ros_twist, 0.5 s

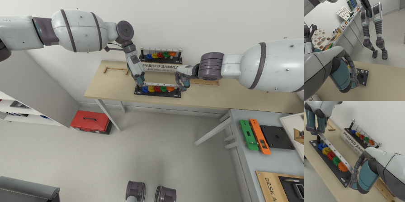R 650 -83 77, -1 1 -100, 91 41 -1, 8, tips 25 38 133, 26 77 135, 9 56 78. L 637 160 79, 2 -1 -100, 71 70 0, 7, tips 24 -39 132, 27 -77 135, 9 -55 79. Base. Camera 205 11 577, 53 8 -84, 15 -99 0

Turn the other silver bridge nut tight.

right_twist: {linear: {x: -0.006, y: -0.001, z: 0.002}, angular: {x: -0.02, y: 0.02, z: -1.88}}
right_gripper: {position: 0.000}
right_thumb: {thumb_x: 0.000, thumb_y: 0.000, thumb_z: 0.000}
right_index: {index_x: 0.000, index_y: 0.000, index_z: 0.000}
right_middle: {middle_x: 0.000, middle_y: 0.000, middle_z: 0.000}
left_twist: {linear: {x: -0.009, y: -0.001, z: -0.001}, angular: {x: 0.02, y: 0.00, z: -1.88}}
left_gripper: {position: 0.000}
left_thumb: {thumb_x: 0.000, thumb_y: 0.000, thumb_z: 0.000}
left_index: {index_x: 0.000, index_y: 0.000, index_z: 0.000}
left_middle: {middle_x: 0.000, middle_y: 0.000, middle_z: 0.000}
cmd_vel: {linear: {x: 0.000, y: 0.000}, angular: {z: 0.000}}
